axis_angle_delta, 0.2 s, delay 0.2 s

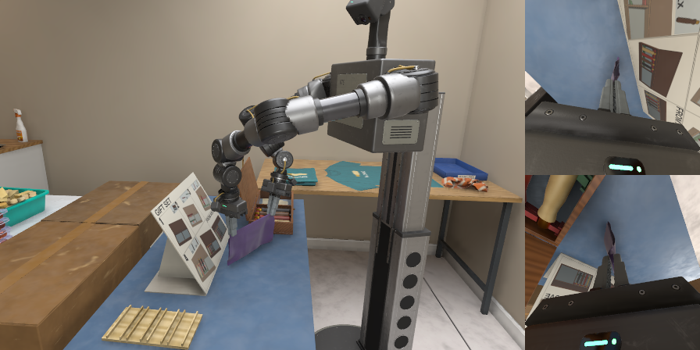R 366 -120 128, 26 22 -94, -66 76 0, 7. L 534 27 126, -7 -7 -100, 65 -76 0, 2. Base. Camera 649 1074 622, -20 -94 -27, -98 20 1

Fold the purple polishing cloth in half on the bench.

right position: -3.4 4.0 -5.1; rotation: -0.66 0.75 0.01 2.6; gripper: 0.4
left position: -3.4 3.9 -5.1; rotation: 0.67 -0.74 0.01 2.6; gripper: 0.0
base: 0.0 0.0 0.0
